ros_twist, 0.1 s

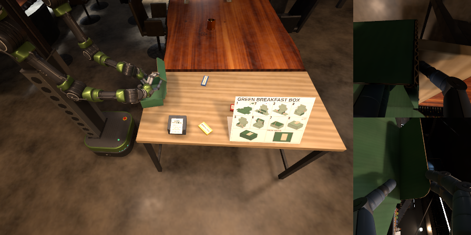R 695 -54 1045, 52 84 14, -19 -4 98, 53, tips 0 -37 146, 12 30 146, -12 36 146. L 555 118 830, 45 2 -89, -5 100 0, 4, tips 0 16 144, 12 -6 146, -12 -3 146. Base. Camera 938 -889 1817, -11 56 -82, 99 8 -7

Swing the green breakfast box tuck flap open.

right_twist: {linear: {x: -0.133, y: -0.133, z: 0.017}, angular: {x: 0.03, y: 0.11, z: 0.00}}
right_gripper: {position: 0.053}
right_thumb: {thumb_x: 0.000, thumb_y: 0.000, thumb_z: 0.000}
right_index: {index_x: 0.000, index_y: 0.011, index_z: -0.003}
right_middle: {middle_x: 0.000, middle_y: 0.000, middle_z: 0.000}
left_twist: {linear: {x: 0.123, y: 0.003, z: -0.002}, angular: {x: 0.00, y: 0.00, z: -0.26}}
left_gripper: {position: 0.000}
left_thumb: {thumb_x: 0.000, thumb_y: 0.000, thumb_z: 0.000}
left_index: {index_x: 0.000, index_y: 0.000, index_z: 0.000}
left_middle: {middle_x: 0.000, middle_y: 0.000, middle_z: 0.000}
cmd_vel: {linear: {x: 0.000, y: 0.000}, angular: {z: 0.00}}
